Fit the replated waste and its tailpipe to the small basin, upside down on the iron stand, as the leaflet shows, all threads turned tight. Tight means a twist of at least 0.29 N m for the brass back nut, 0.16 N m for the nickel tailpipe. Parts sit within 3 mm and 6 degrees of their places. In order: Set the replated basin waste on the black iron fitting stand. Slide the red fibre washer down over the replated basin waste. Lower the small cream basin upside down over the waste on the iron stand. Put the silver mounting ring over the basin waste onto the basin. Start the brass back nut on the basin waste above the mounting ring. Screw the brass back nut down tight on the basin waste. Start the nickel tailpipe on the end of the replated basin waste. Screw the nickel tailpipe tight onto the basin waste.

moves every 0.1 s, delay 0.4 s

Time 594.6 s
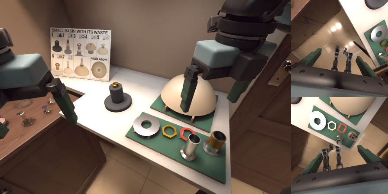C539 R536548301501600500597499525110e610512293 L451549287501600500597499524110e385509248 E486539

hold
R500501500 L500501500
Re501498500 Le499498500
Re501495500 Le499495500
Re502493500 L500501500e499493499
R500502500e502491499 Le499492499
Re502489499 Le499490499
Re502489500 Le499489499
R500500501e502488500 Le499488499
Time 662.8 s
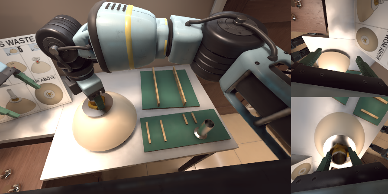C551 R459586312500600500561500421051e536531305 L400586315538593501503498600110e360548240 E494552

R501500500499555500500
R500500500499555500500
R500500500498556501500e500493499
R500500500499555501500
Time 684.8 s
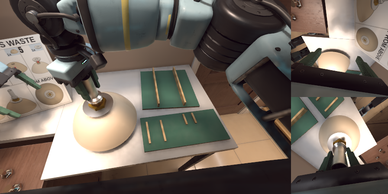C551 R460573312500600500480500402042e536524303 L400586315538593501503498600110e360548241 E494552

R500500500500446501500
R500501500500445500500
R500500500500445500500
R500500500501452500481
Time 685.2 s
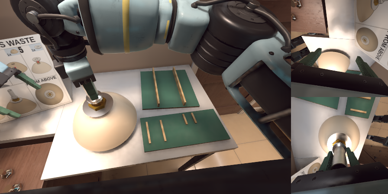C551 R460573312501600500560499420042e535526303 L400586315538593501503498600110e360548240 E494552

R500500500501474500500
R500500500500492500500
hold
R501500500500508500500
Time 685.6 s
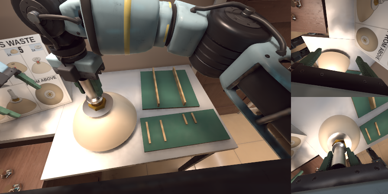C551 R459573312500600500598500480042e535528304 L400586315538593501503498600110e360548240 E494552

R501500500499529500500
R501500500499547500500
R501500500499553500500
R501500500499555500500
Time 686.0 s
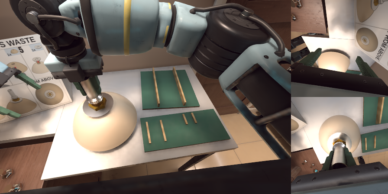C551 R459573312500600500599500515032e535529304 L400586315538593501503498600110e360548240 E494552

R501500500499555500500e503492499
R501500500499556500500
R501500500500556500500
R501500500500555500500
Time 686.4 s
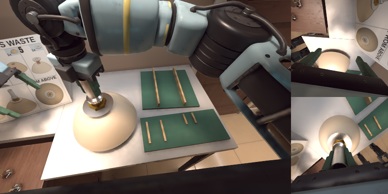C551 R459573312500600500590500456032e535528304 L400586315538593501503498600110e360548241 E494552

R501500500500555500500
R501500500500555500500
R501500500500555500500
R501500500500555500500
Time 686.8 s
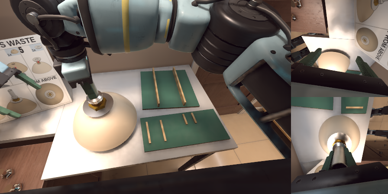C551 R459573312501600500527500404032e536525303 L400587315538593501503498600110e360548241 E494552

R501500500500555500500
R501500500500555500500
R500499500500555500500
R500499500500555500500
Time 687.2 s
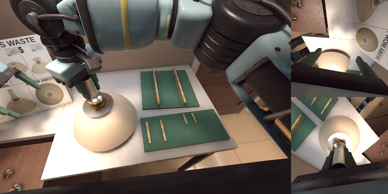C551 R460574312501600500447500415032e536523303 L400587315538593501503498600110e360548241 E494552

R500499500500555501500
R501499500500555500500
R500499500500554500500e500489496
R500499500500554501500
